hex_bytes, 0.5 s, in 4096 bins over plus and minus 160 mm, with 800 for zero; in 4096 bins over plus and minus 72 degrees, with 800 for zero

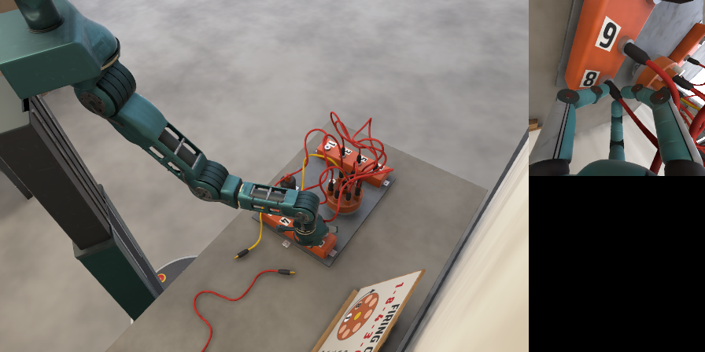R 99 1077 670, 42 77 48, 50 -64 58, 19, tips 0 -22 152, 14 8 150, -13 8 150. Base. Camera 1180, -6 77 64, 100 8 0

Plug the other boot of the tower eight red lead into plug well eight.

800800800800800800C5380080080081D8108038207E87FE800800800
